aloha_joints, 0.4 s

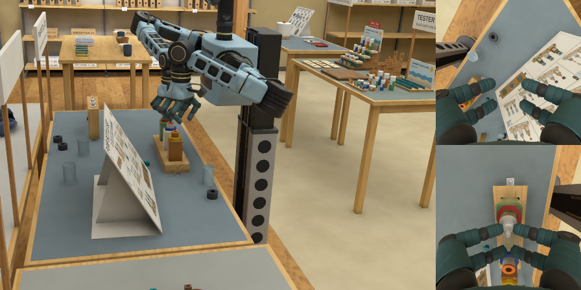R joints 110 18 -106 132 -84 71 110, 264 -15 138, 4 0 -100, -100 -1 -4, 11, tips 19 -13 109, 19 13 108, -19 10 107, -19 -10 107. L joints 116 106 -91 131 -80 112 68, 289 409 249, 0 0 -100, 75 66 0, 33, tips 19 25 109, 19 -25 109, -19 -24 109, -19 25 109. Torso joints 683. Base. Camera 549 1826 728, -24 -90 -35, -97 24 5
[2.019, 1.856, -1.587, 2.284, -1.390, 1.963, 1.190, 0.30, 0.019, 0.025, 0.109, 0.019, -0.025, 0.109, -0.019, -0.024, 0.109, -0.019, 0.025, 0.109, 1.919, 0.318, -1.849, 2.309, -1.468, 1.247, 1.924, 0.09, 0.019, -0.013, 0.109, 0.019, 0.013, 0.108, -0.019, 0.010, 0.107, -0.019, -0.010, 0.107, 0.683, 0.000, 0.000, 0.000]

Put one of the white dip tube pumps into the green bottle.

[2.019, 1.856, -1.587, 2.284, -1.390, 1.963, 1.190, 0.30, 0.019, 0.025, 0.109, 0.019, -0.025, 0.109, -0.019, -0.024, 0.109, -0.019, 0.025, 0.109, 1.920, 0.318, -1.849, 2.310, -1.468, 1.247, 1.924, 0.11, 0.019, -0.015, 0.109, 0.019, 0.015, 0.108, -0.019, 0.012, 0.107, -0.019, -0.012, 0.107, 0.683, 0.000, 0.000, 0.000]
